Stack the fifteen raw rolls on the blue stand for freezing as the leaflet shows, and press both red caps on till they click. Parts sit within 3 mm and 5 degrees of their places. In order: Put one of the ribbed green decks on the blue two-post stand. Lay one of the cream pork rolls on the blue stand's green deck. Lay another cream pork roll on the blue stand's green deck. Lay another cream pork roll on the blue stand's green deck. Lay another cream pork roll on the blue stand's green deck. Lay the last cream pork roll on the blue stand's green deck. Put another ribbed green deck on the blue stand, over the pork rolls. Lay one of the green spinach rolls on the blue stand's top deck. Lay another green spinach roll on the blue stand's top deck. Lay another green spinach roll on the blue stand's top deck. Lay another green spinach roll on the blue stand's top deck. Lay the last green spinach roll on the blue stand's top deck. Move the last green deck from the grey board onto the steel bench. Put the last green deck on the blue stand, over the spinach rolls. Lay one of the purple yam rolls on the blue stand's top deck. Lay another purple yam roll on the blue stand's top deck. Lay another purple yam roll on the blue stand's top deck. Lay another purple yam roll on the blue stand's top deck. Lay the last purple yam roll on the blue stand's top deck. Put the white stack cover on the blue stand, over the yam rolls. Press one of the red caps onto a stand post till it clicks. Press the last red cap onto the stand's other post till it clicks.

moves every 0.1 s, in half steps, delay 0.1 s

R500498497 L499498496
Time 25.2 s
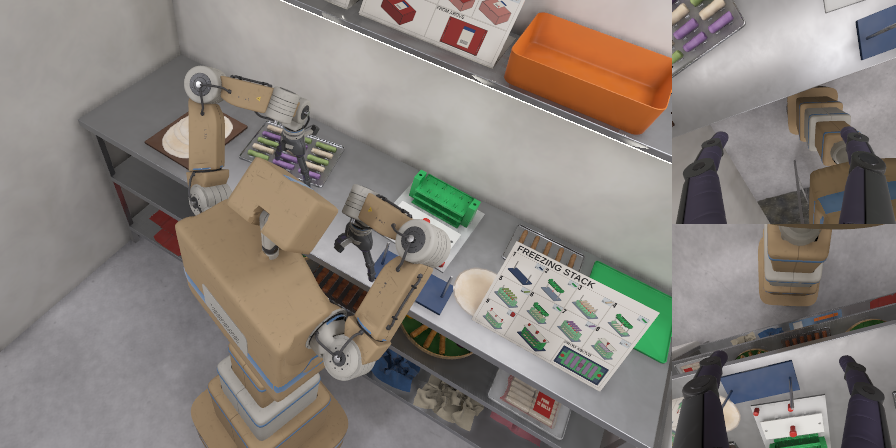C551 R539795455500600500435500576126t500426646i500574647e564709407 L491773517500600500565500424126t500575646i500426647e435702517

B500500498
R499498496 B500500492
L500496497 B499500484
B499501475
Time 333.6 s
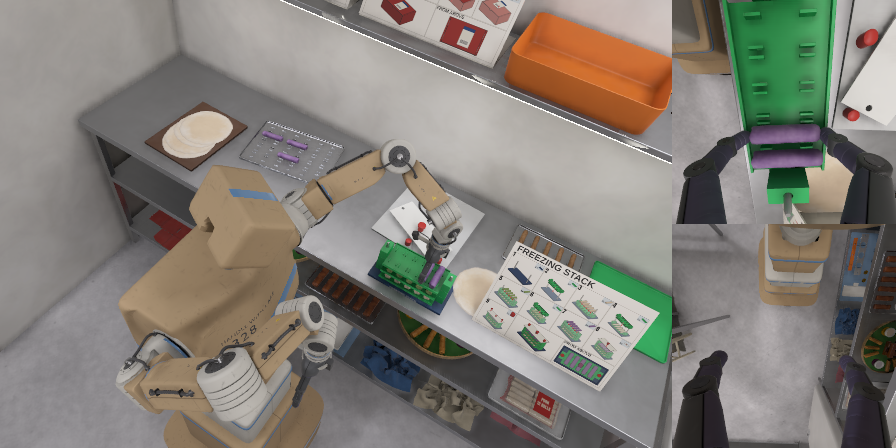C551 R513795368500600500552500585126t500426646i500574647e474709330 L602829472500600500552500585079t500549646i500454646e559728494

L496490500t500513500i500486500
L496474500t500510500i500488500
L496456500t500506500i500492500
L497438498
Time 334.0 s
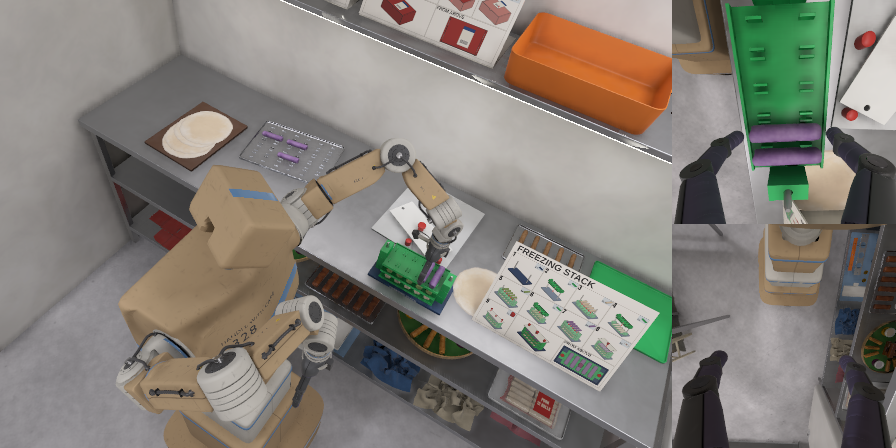C551 R513795368500600500552500585126t500426646i500574647e474709330 L602827472500600500552500585101t500560646i500442647e558727494

L497430498
L498438499
L497456501
L497476501
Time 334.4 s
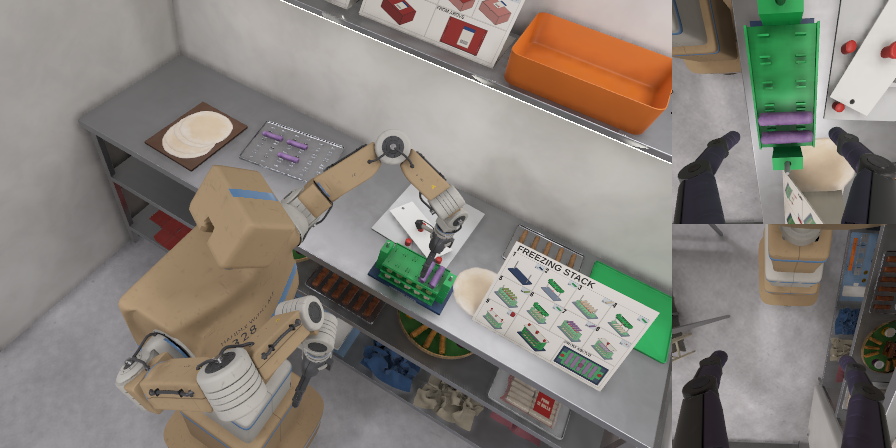C551 R513795368500600500552500585126t500426646i500574647e474709330 L602814472500600500552500585104t500560646i500440646e554721494

hold
L496498500501500498500
L496498500
hold
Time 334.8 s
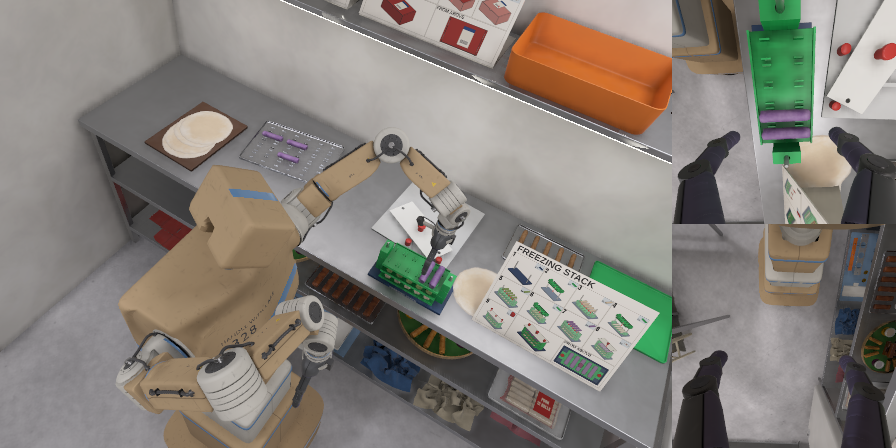C551 R513795368500600500552500585126t500426646i500574647e474709330 L602812472500600500552500585104t500561646i500440646e554719494

hold
B496501500
B488504500
B478507500
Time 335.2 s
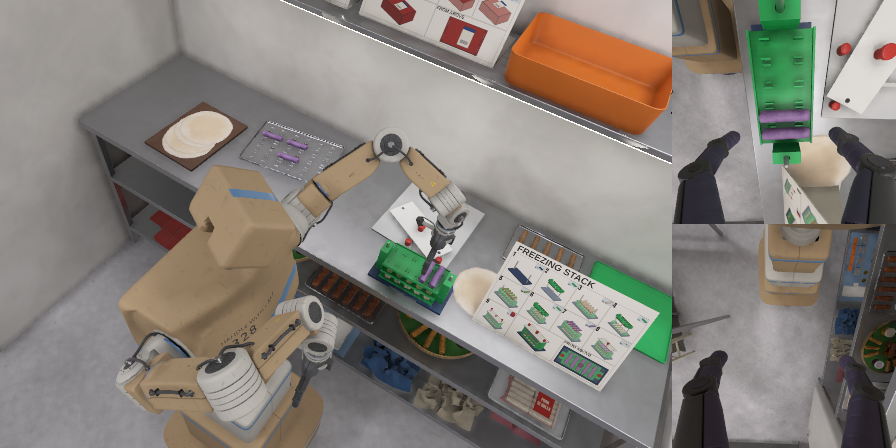C551 R512795369499600500552500585126t500426646i500574647e474709330 L602812472500600500553500585104t500561646i500440646e553719495

B469510499
B461512499
L496496500 B454515499
B448517500
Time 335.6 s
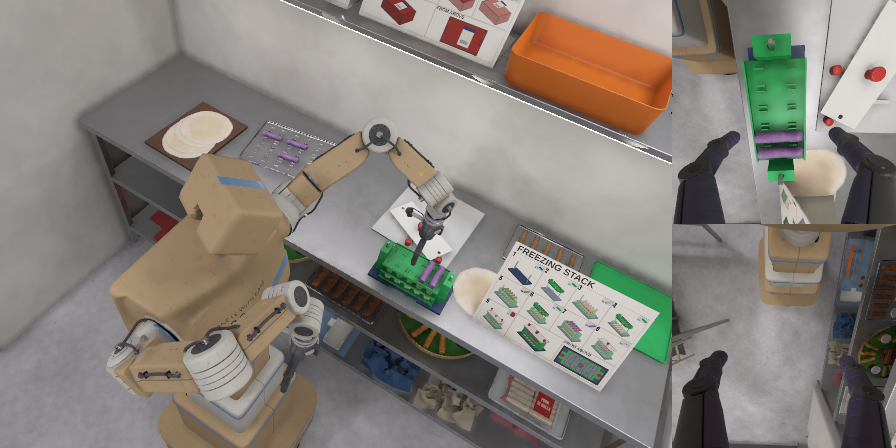C551 R504795379500600500552500585126t500426646i500574647e465709340 L593812482501600500553500585104t500561646i500440646e544719505

B441519499
B437520499
B434520499
B431521499
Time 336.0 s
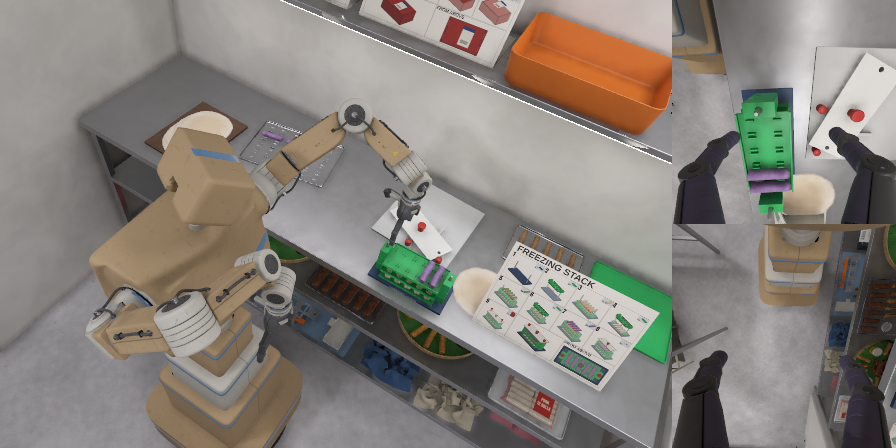C551 R487795397500600500552500585126t500426646i500574647e448709359 L577812501501600500553500585104t500561646i500440646e529719523

B433522499
B433522500
B435520500
B438519499
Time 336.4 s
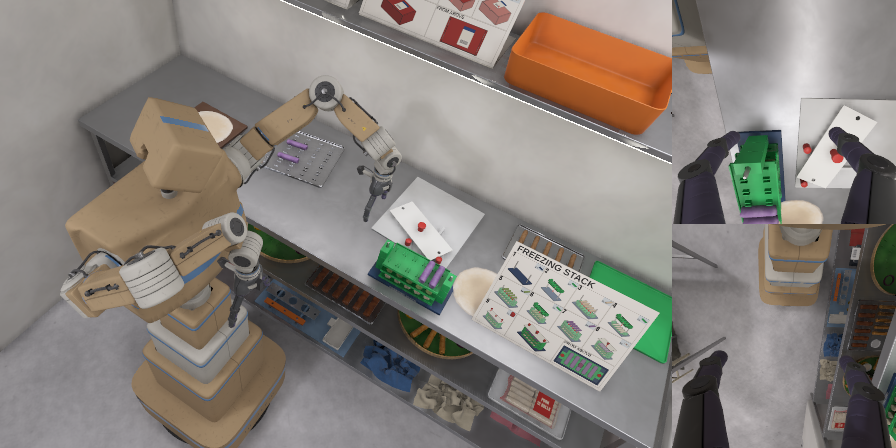C551 R467795420500600500552500585126t500426646i500574647e429709382 L558812523501600500553500585104t500561646i500440646e509719545

B442519499
B449517499
B456514499
B464511500
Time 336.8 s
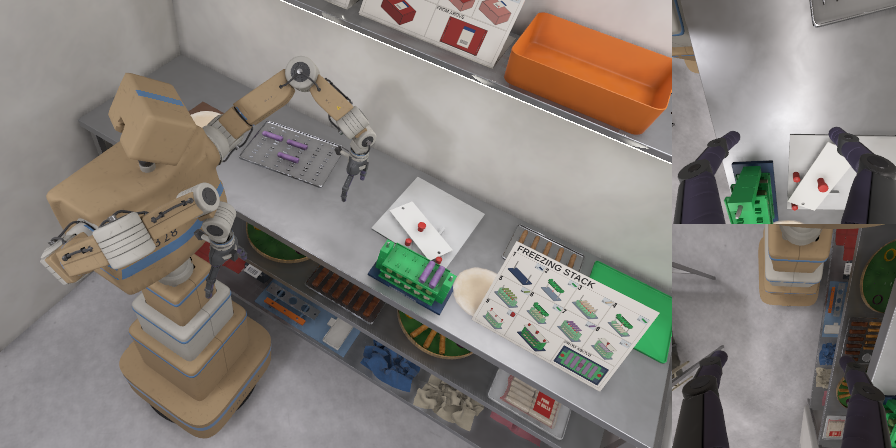C551 R450795440500600500553500585126t500426646i500574647e412709401 L541811543501600500553500585104t500561646i500440646e493719564

B472509500
B481506500
B489503500
hold
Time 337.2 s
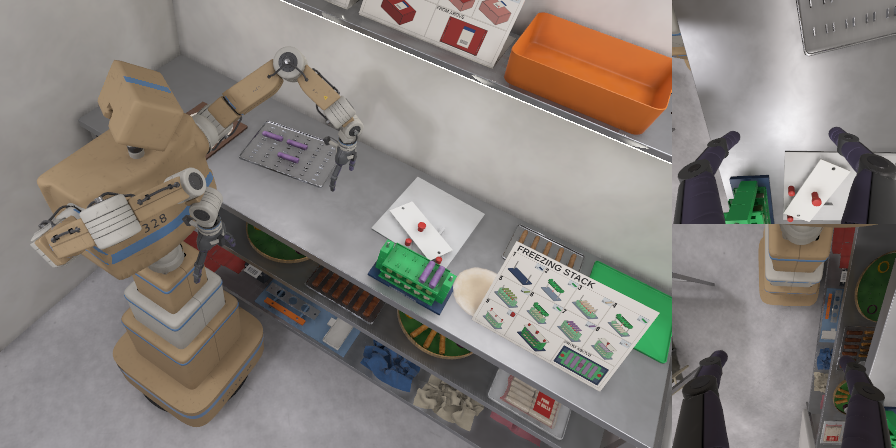C551 R442795449500600500553500585126t500426646i500574647e403709411 L532812552501600500553500585104t500561646i500440646e484719574

hold
hold
hold
L493496505500498500500
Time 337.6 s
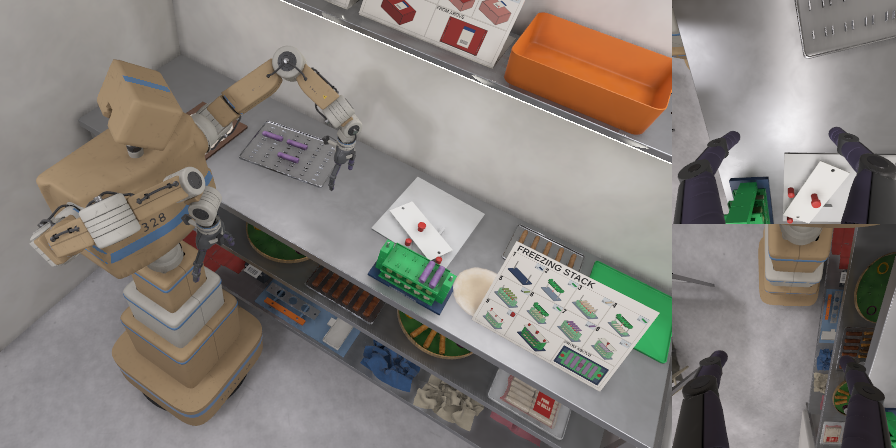C551 R441795449500600500553500585126t500426646i500574647e402709412 L532812552500600500553499585104t500561646i500440646e483719575

L484498516500488500500
L470502531500476500500
L452504555500460500500
L439506573500448500500
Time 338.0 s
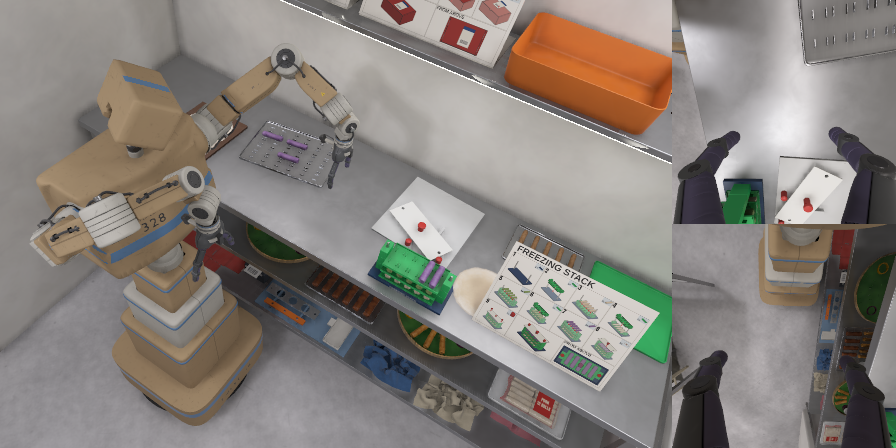C551 R441795450500600500553500585126t500426646i500574647e402709412 L529812556501600500545500589104t500561646i500440646e482720579

L431508582500442500500
L427508585500438500500e443526582
L425508588502436501500e435518571
L424508590502434501500e429514563
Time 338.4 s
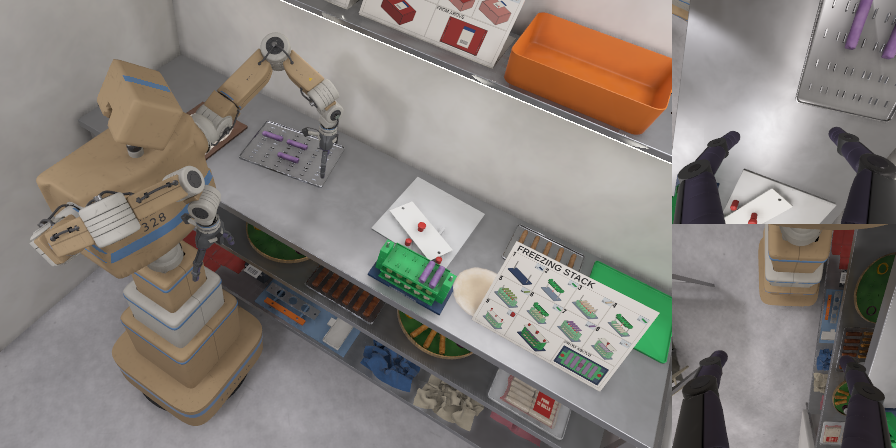C551 R441795450500600500553500585126t500426646i500574647e402709412 L516814573501600499506501600104t500561646i500440646e470725599

L425510588501434503500e423506552
L425510588501434503500
L425514588502436501500
L425520588502436501500
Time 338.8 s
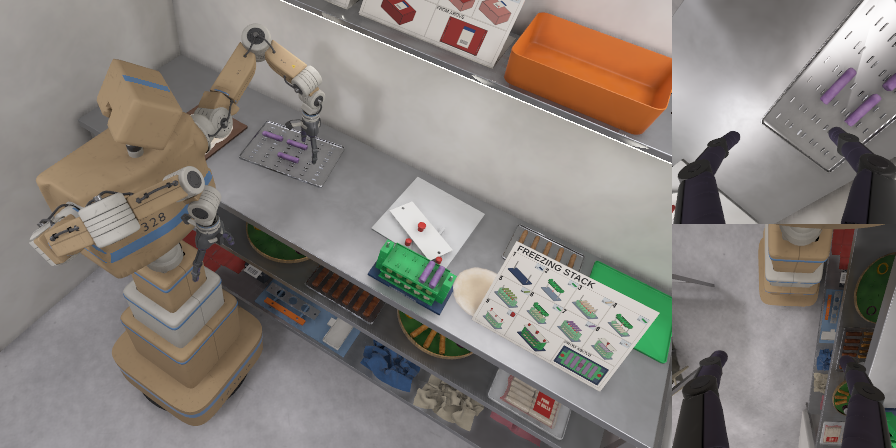C551 R441795450500600500553500585126t500426646i500574647e402709411 L501817591501600499459501591104t500561646i500440646e453727611

L431534578501436503500
L441552570501436503500
L456566551502442501500
L473570530503452499500
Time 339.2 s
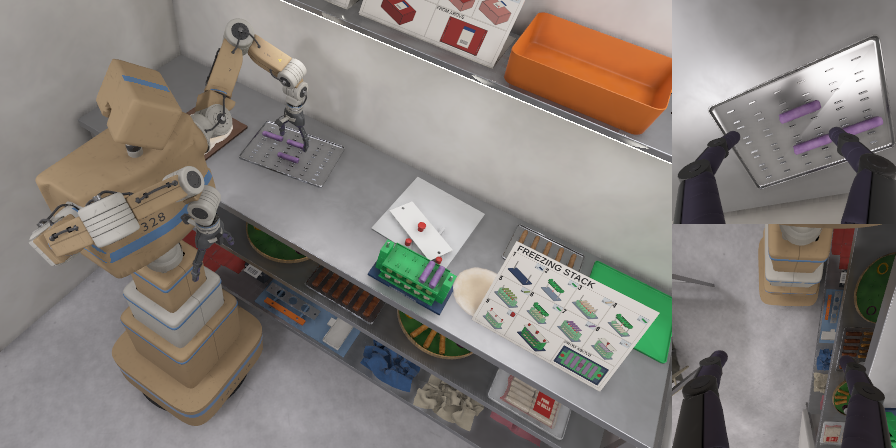C551 R441795450500600500553500585126t500426646i500574647e402709411 L487825608500600499422501563104t500561646i500440646e440727615

L485554514501466498500
L490536506500476500500
L494520503
L497510501
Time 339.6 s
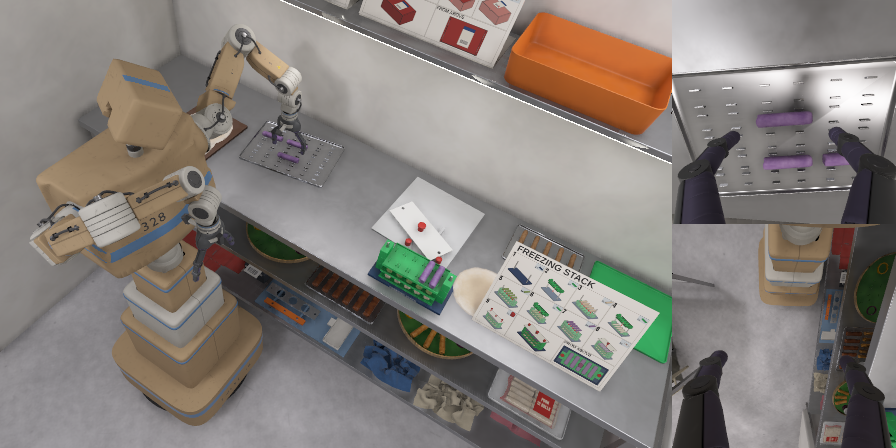C551 R441795450500600500553500585126t500426646i500574647e402709411 L483838613500600499408500538104t500561646i500440646e440733618

L498504499
L498502499
hold
hold
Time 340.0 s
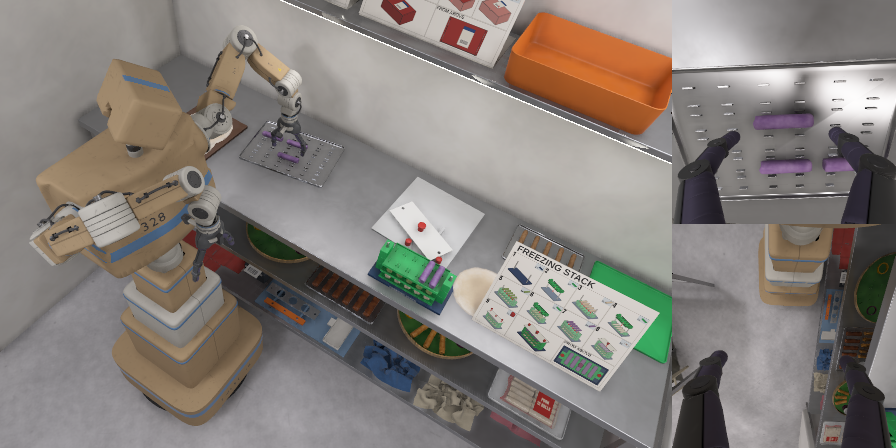C551 R441795450500600500553500585126t500426646i500574647e402709411 L483840613500600500407500537104t500561646i500440646e441734618

hold
L497510498t500497501i500503501
L498524496501498498500t500493501i500509501
L499530497t500498500i500502500
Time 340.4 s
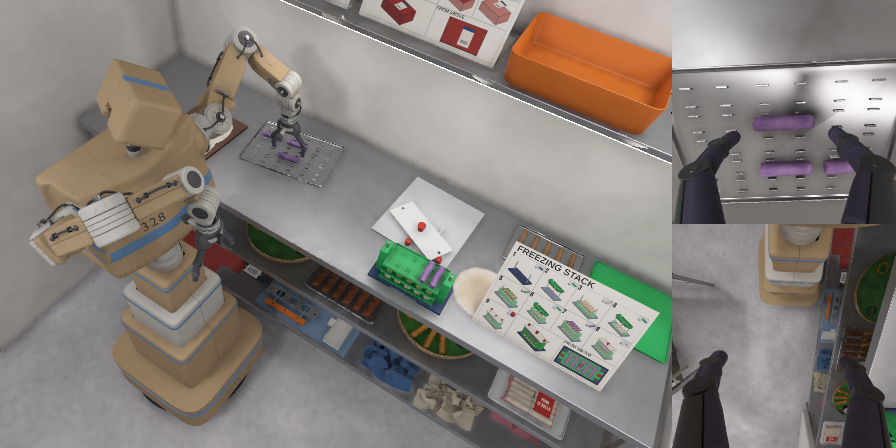C551 R441795450500600500553500585126t500426646i500574647e402709411 L483842613500600500407500537101t500559646i500441647e442735618

L498530499t500496500i500506500
L496524500t500500499i500499499
L497518498t500499500i500504500
Lt500501500i500498500
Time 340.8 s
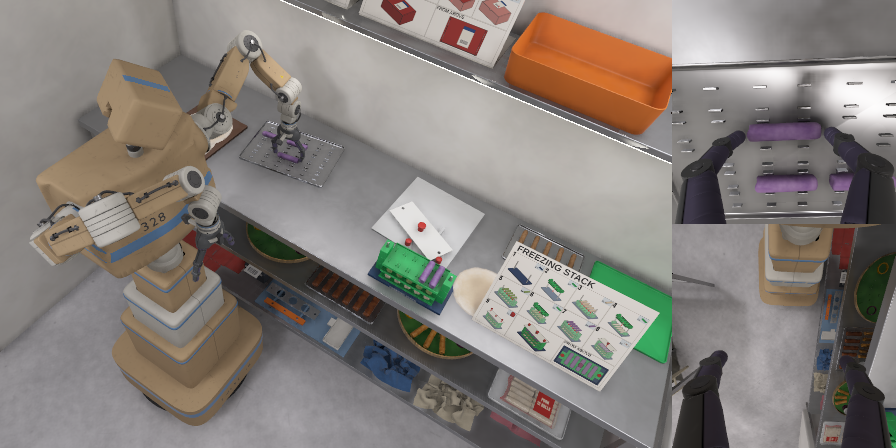C551 R441795450500600500553500585126t500426646i500574647e402709411 L483848613500600500407500537092t500555646i500446647e445738619

L498500499
hold
hold
Lt500494500i500504500
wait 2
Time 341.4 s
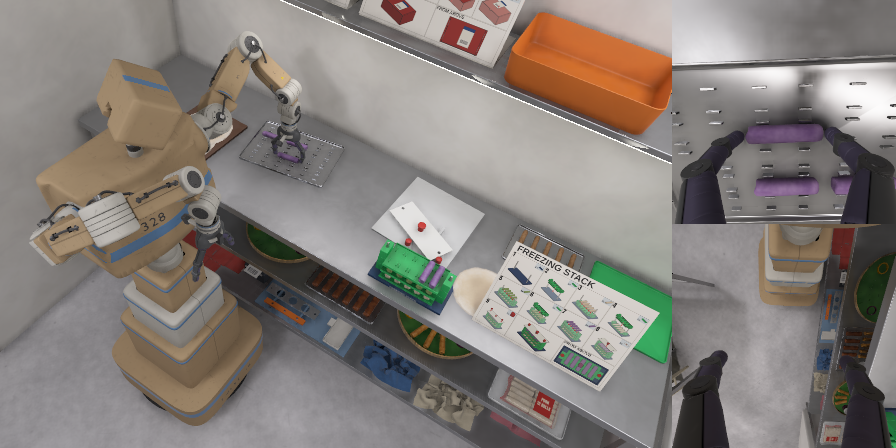C551 R441795450500600500553500585126t500426646i500574647e402709411 L484849613501600500407500537093t500555646i500445647e445739619

Li500504500
Lt500503500i500501500
Lt500499500i500506500
L497494498t500497500i500508500
L497484498t500494500i500510500
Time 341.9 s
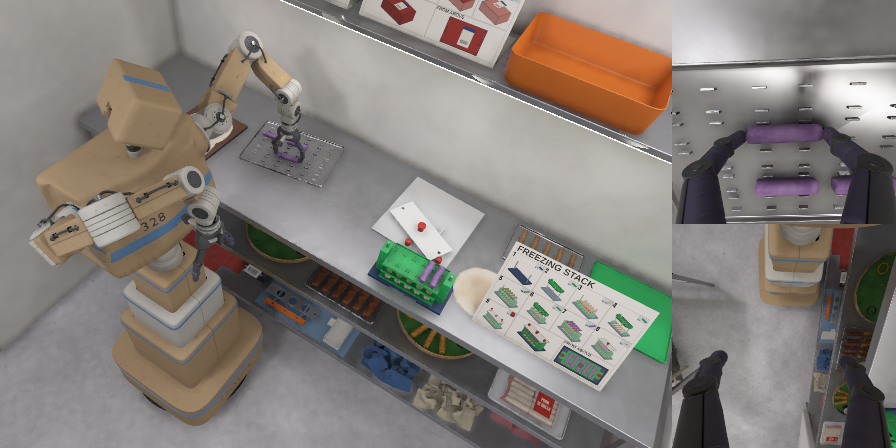C551 R441795450500600500553500585126t500426646i500574647e402709411 L484849613501600500407500537087t500553646i500449647e445739619

L497466501500502500500t500493500
L497442501500512500500t500493500
L497424498500526500500t500493500i500508500
L500412493500542500500i500509500
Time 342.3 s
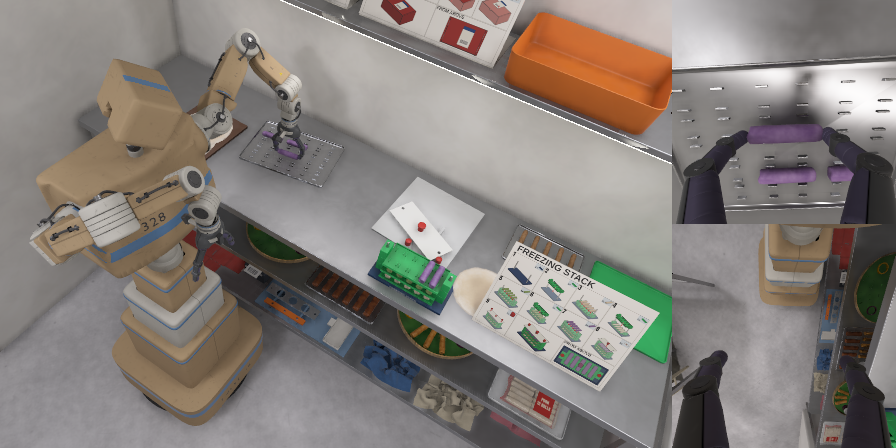C551 R441795450500600500553500585126t500426646i500574647e402709411 L484843613501600500408501540082t500551646i500452647e442735618

L509408484500556500500
L525422461499562502500
L540444440499564502500
L548464426499564502500
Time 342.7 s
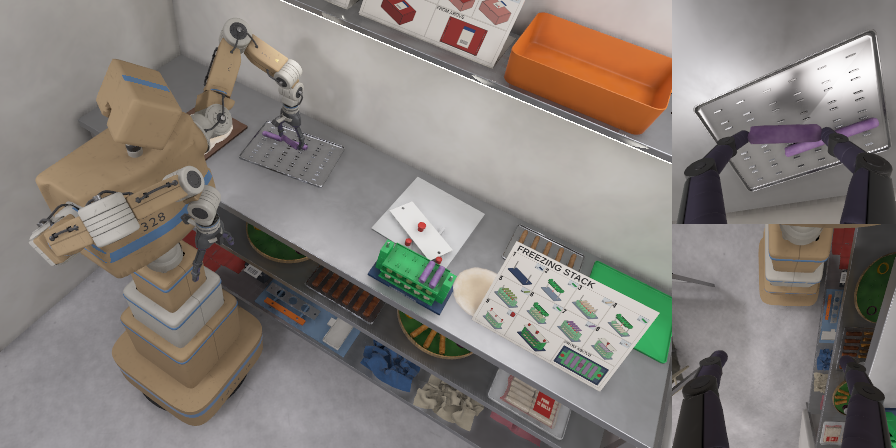C551 R441795450500600500553500585126t500426646i500574647e402709412 L486825609501600500429500571080t500549646i500453647e439726615

L553472417500564500500t500494500i500509500
L554476416500564500500
L553478417500564500500
L553478422498562499500e569500466
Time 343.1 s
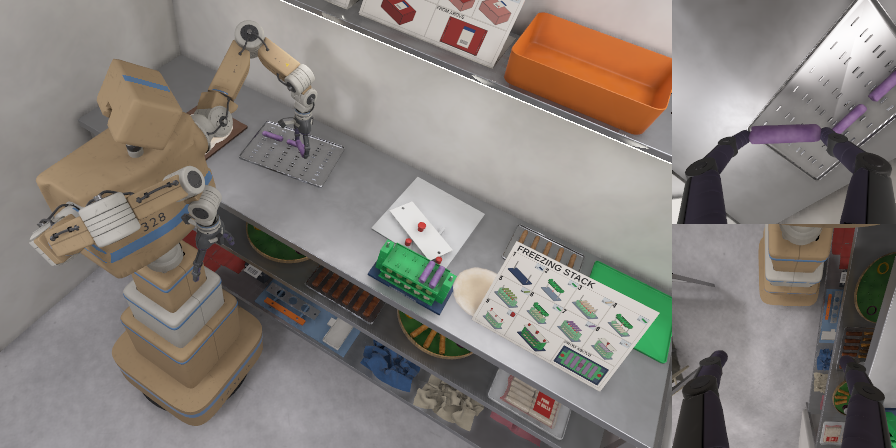C551 R441795450500600500553500585126t500426646i500574647e402709412 L498819592500600501469500595078t500549646i500454647e452726611

L554478420498562499500e568486452
L555476418498564499500t500493500i500508499e568480440
L553476417498562499500e563478435
L548480426498556499500e553484441
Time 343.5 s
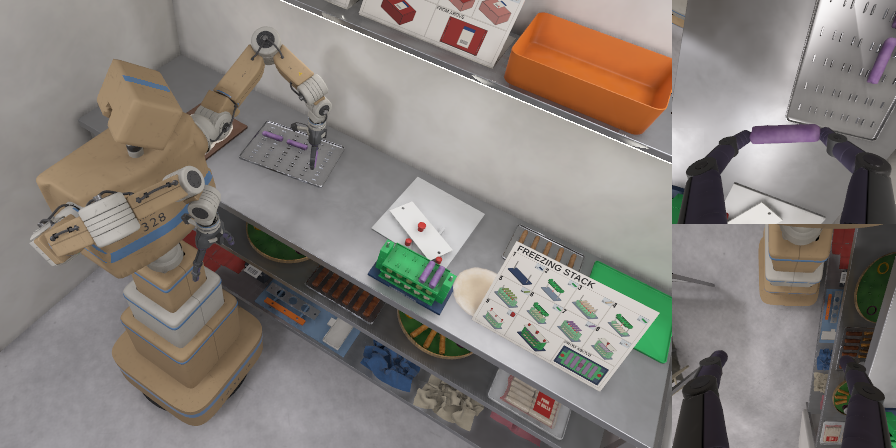C551 R441795450500600500553500585126t500426646i500574647e402709412 L510815576500600501515499599076t500548646i500455647e466724601

L538482439498546499500t500495500i500506500
L528486456499534497500t500497500i500504500
L517488471499524497500t500498500i500503500
L506492485498512499500t500499500i500502500
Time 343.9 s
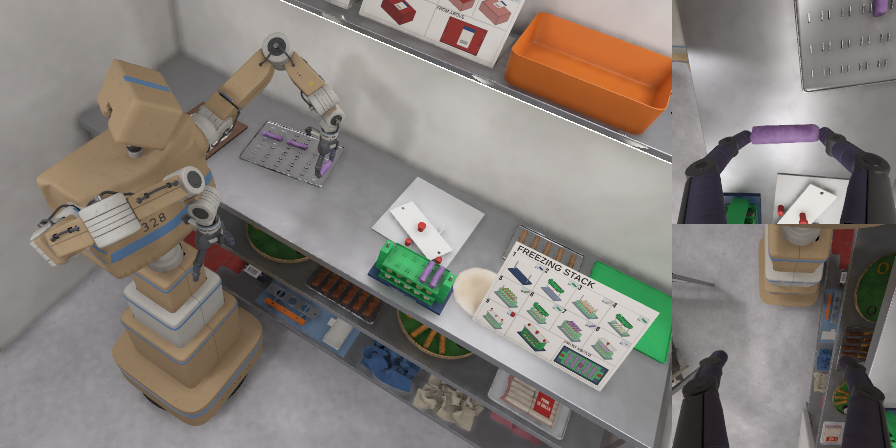C551 R441795450500600500553500585126t500426646i500574647e402709412 L519812563500600501548500588075t500547646i500455647e475720589

hold
Lt500499500i500501500
Lt500499500
Li500501500
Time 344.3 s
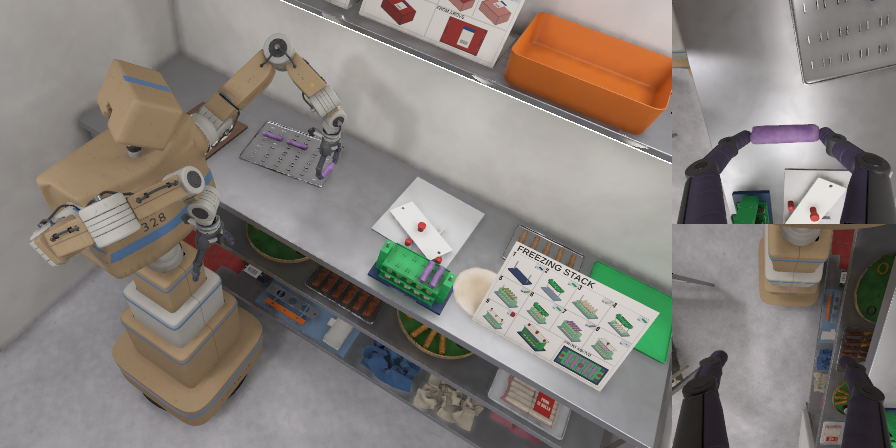C551 R441795450500600500553500585126t500426646i500574647e402709412 L520811561500600500553500585077t500548646i500454647e476719588

hold
hold
Li500503500
Lt500497500i500504500
Li500505500
Lt500496500i500506500
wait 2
Lt500497500i500504500 B504499500
B509497500
Lt500498500i500503500 B513496500
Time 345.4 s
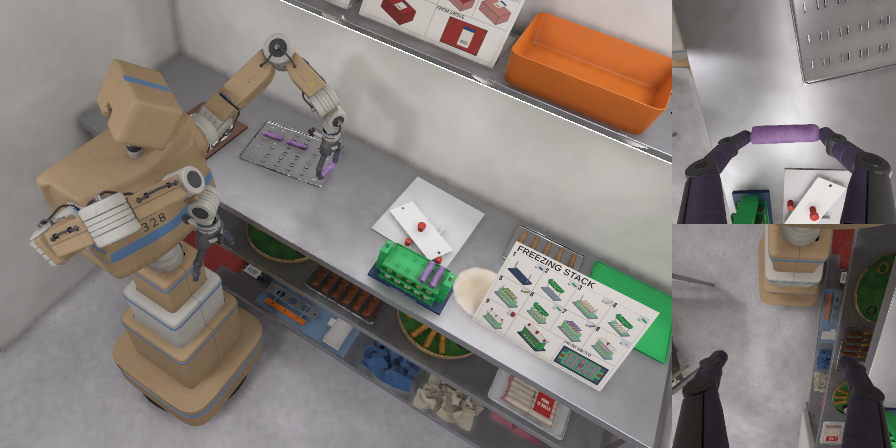C551 R442795449500600500553500585126t500426646i500574647e403709411 L520811560500600500553500585076t500548646i500455647e476719587

Li500502500 B517495500
B522494500
B527492500
Li500504500 B531491500
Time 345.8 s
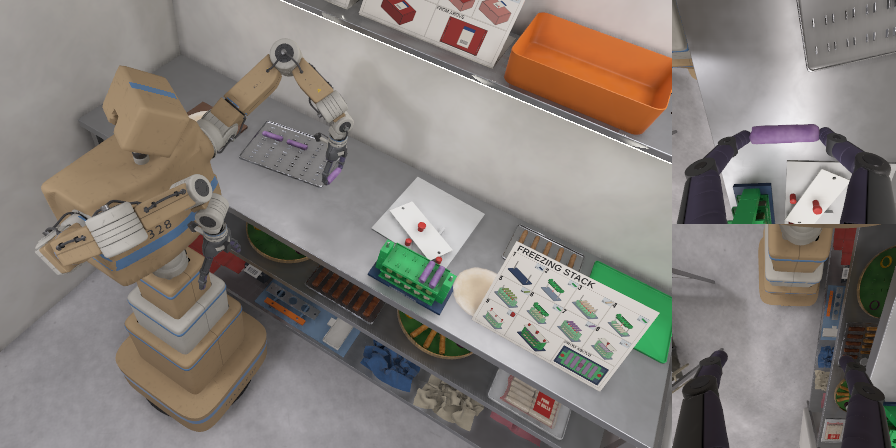C551 R447795443500600500553500585126t500426646i500574647e408709406 L526811554500600500553500585077t500548646i500454647e481719582

Lt500497500i500505500 B534490500
Lt500496500i500506500 B537489500
Li500505500 B540488500
Lt500497500 B543487500
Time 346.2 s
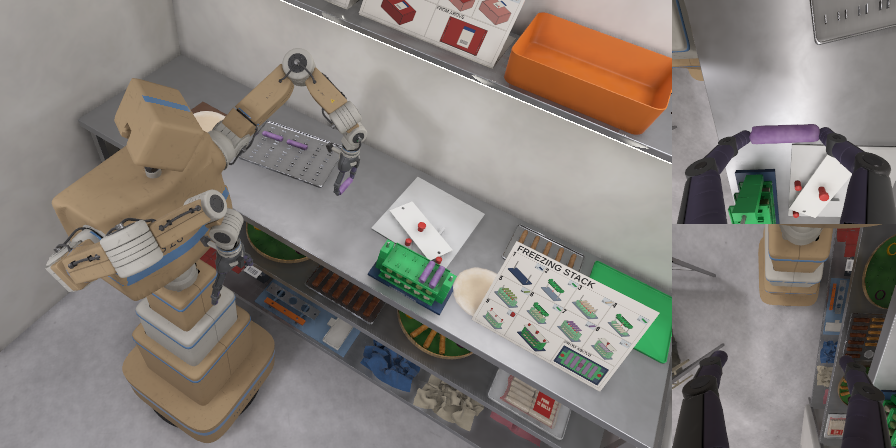C551 R458795431500600500553500585126t500426646i500574647e417709395 L537811542500600500553500585076t500547646i500455647e491719571

Li500504500 B546486500
Lt500498500i500503500 B546486500
L496496500 B547486500
Lt500499500i500502500 B549486500
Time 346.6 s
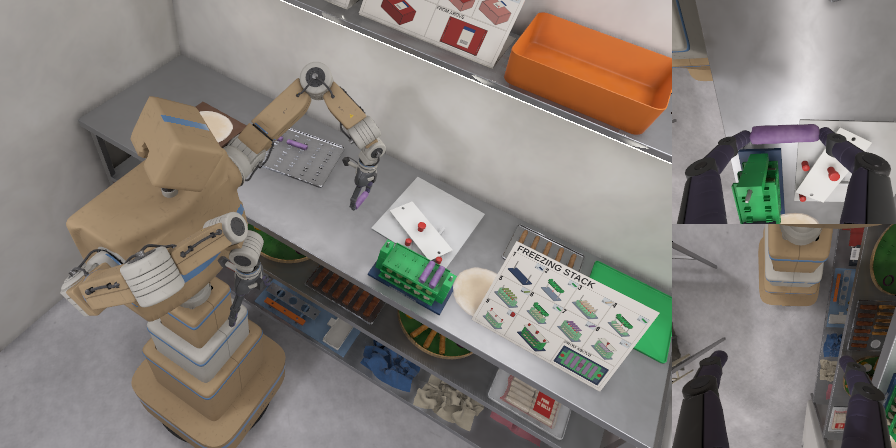C551 R471795416500600500553500585126t500426646i500574647e430709380 L550811527500600500553500585076t500547646i500454647e504719556

B549486500
B549485500
Lt500497500i500503500 B548485500
Li500504500 B547486500
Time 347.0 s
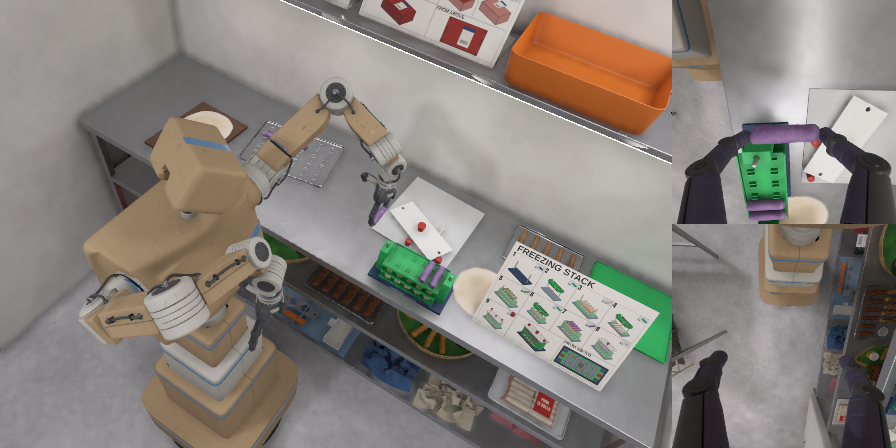C551 R486795400500600500553500585126t500426646i500574647e445709364 L564812511500600500553500585077t500548646i500454647e518719540

Li500505500 B546487500
B544487500
Li500504500 B541488500
B539489500
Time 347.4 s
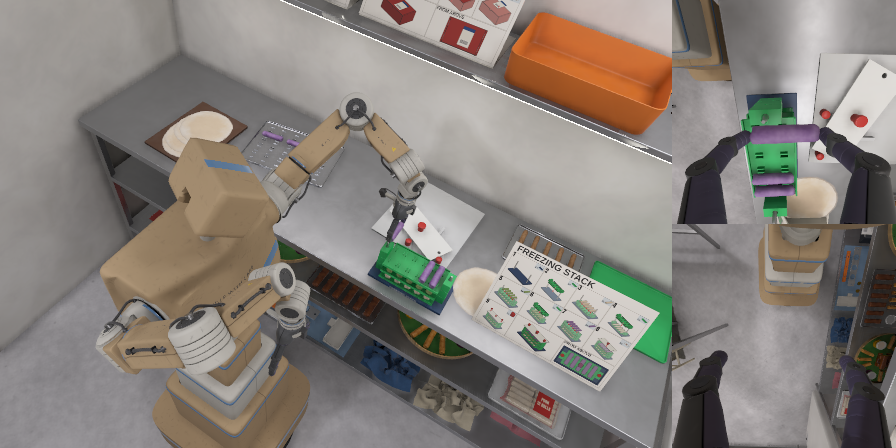C551 R499795385500600500553500585126t500426646i500574647e458709349 L578812496500600500553500585076t500548646i500455647e532719525

Li500503500 B535490500
Lt500498500 B532490500
B528491500
B524493500
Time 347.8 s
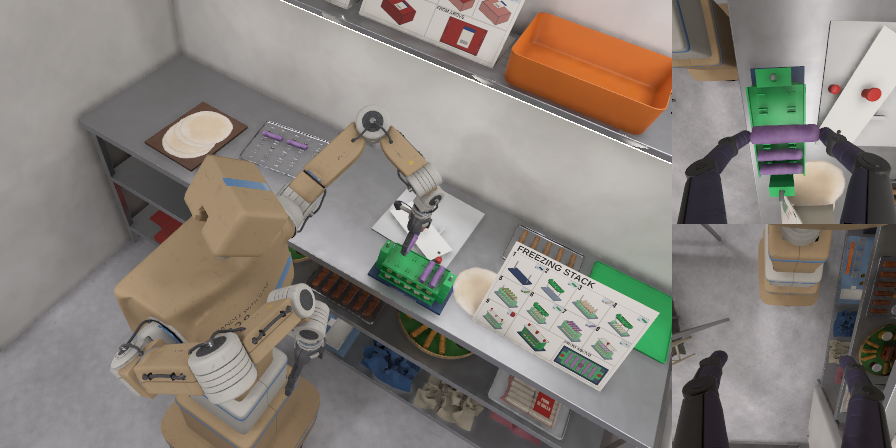C551 R509795374500600500553500585126t500426646i500574647e469709337 L588811485500600500553500585077t500548646i500455647e542719513

B520495500
B515496500
B510497500
B506498500
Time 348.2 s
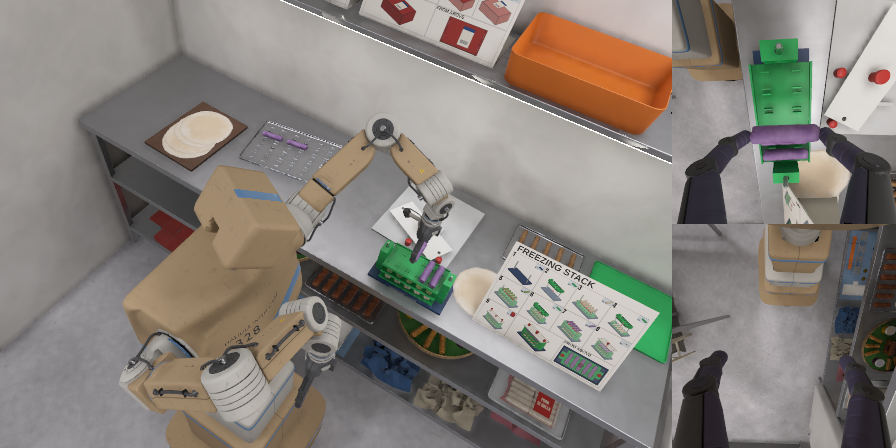C551 R515795368499600500553500585126t500426646i500574647e475709330 L593812479500600500553500585077t500548646i500455647e548719507

hold
hold
hold
hold
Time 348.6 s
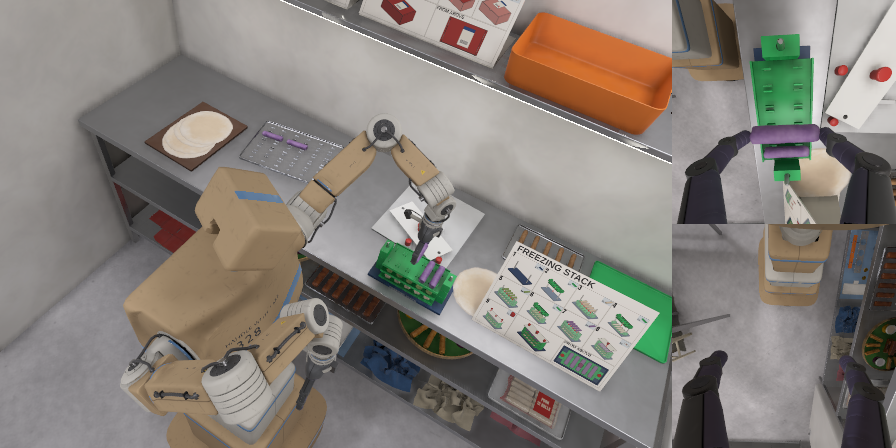C551 R515795367500600500553500585126t500426646i500574647e476709329 L594811478500600500553500585077t500548646i500455647e550719505

hold
L499518497
L500540496
L502544497
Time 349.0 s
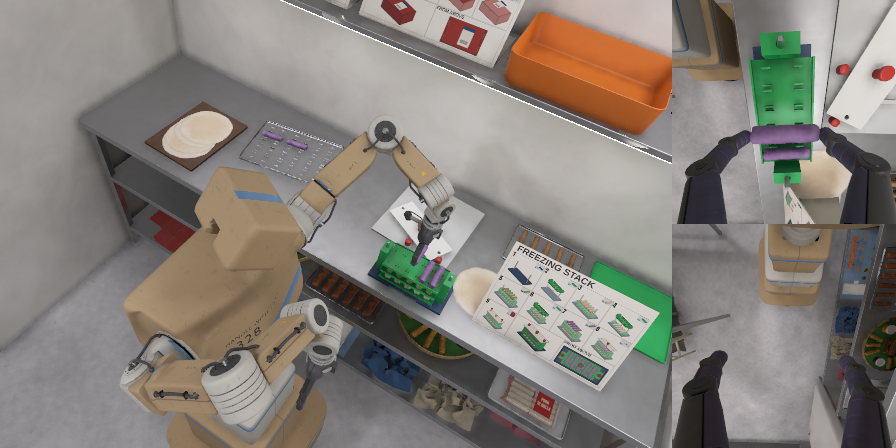C551 R515795367500600500553500585126t500426646i500574647e476709329 L594814478500600500553500585077t500548646i500455647e550720505

L502536497
L499524497
L497510498
L497502498
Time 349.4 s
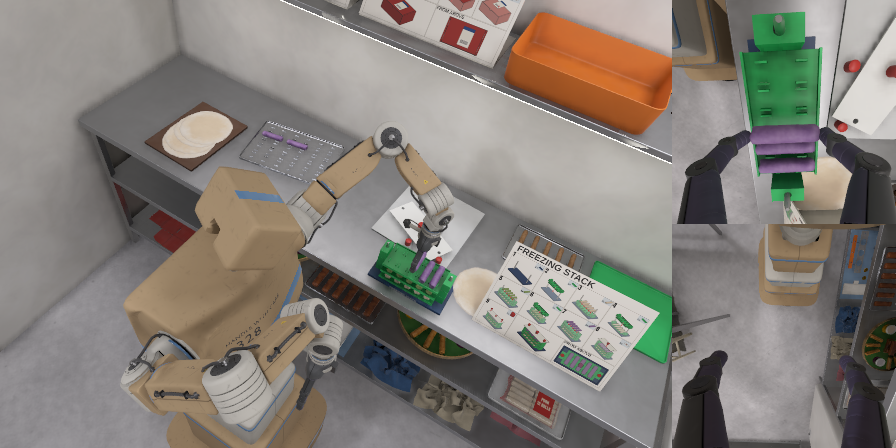C551 R515795367500600500553500585126t500426646i500574647e476709329 L595822477500600500553500585077t500548646i500455647e554724504

L496500500
hold
L497498501
hold
hold
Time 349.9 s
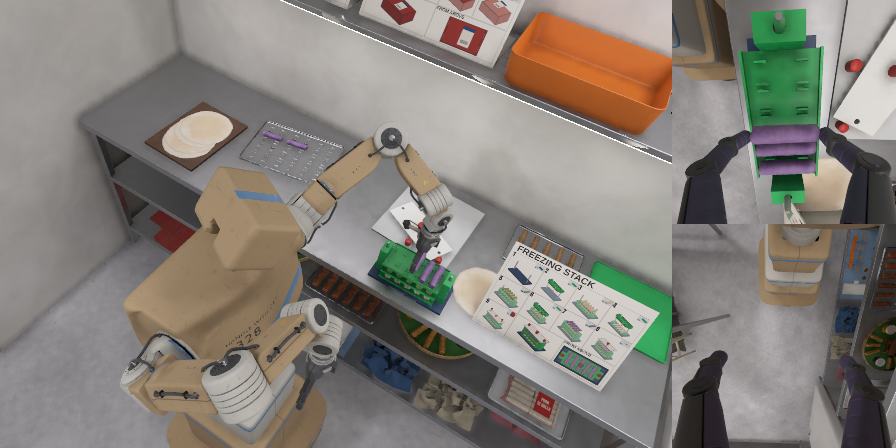C551 R515795367500600500553500585126t500426646i500574647e476709329 L595823477500600500553500585077t500548646i500455647e554725504

hold
hold
L497496498
hold
L498496499
L498496499
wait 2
L494510499
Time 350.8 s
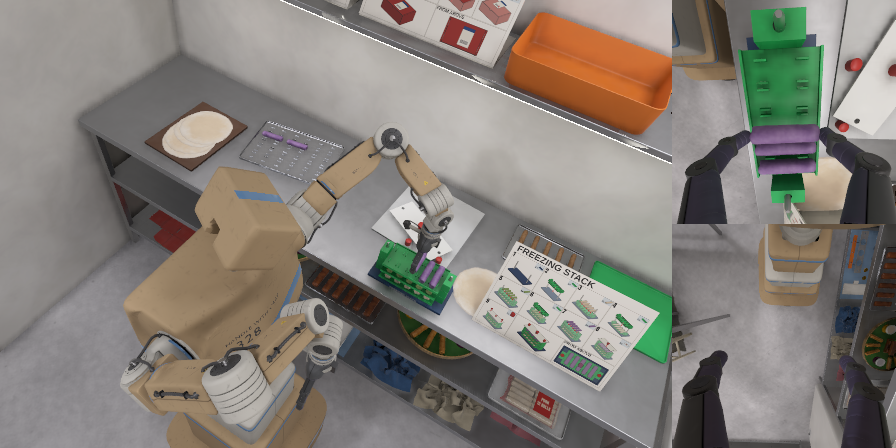C551 R515795367500600500553500585126t500426646i500574647e476709329 L595823477500600500553500585077t500548646i500455647e554725504

L492524498
L494526499
L496520500
L497510501
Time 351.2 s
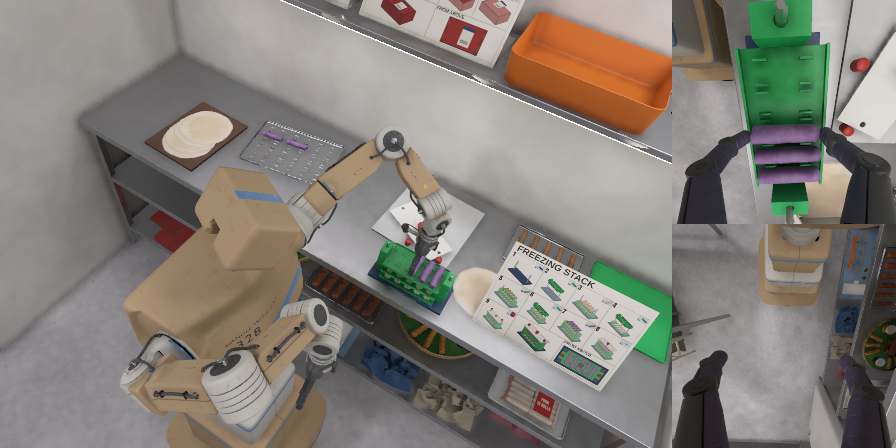C551 R515795367500600500553500585126t500426646i500574647e476709329 L594827477500600500553500585077t500548646i500455647e556727504

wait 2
Li500503500
L497496498t500499500i500501500
L497494498t500501500i500499500
Lt500503500i500497500
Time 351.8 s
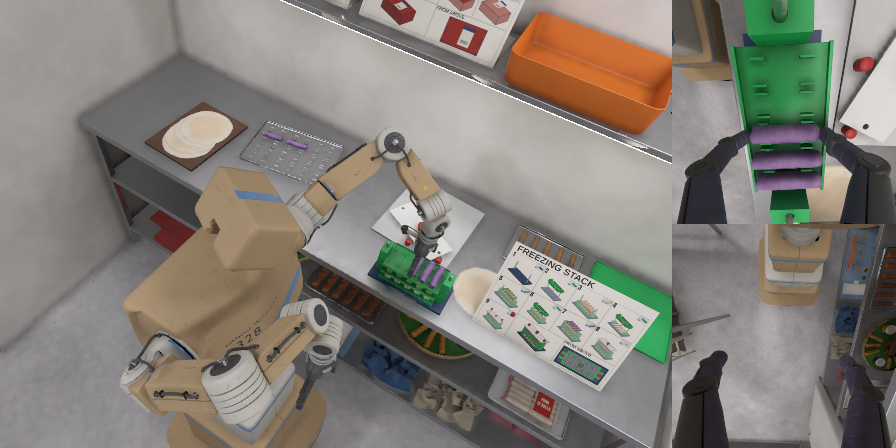C551 R515795367500600500553500585126t500426646i500574647e476709329 L594829477500600500553500585077t500548646i500454647e556728504

L497494501t500506500i500495500
L497490501t500513500i500486500
L496474500t500510500i500488500
L497456498
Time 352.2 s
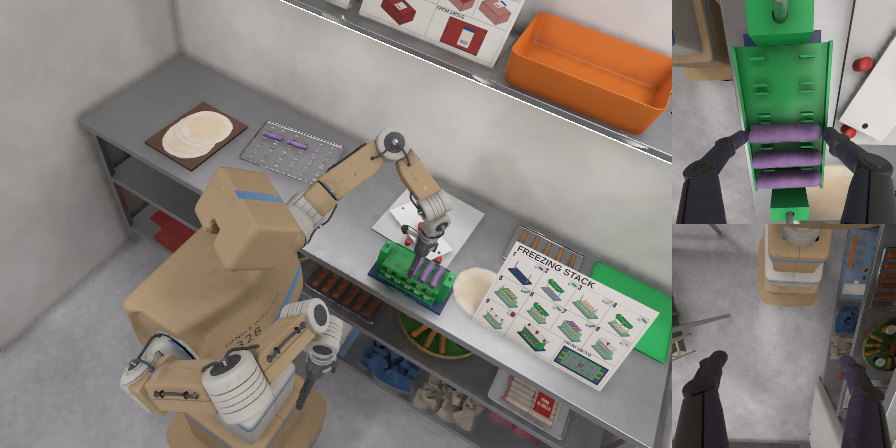C551 R515795367500600500553500585126t500426646i500574647e476709329 L595828477500600500553500585090t500555646i500448647e556727504

L497438498
L496430500
L496440500
L497458501
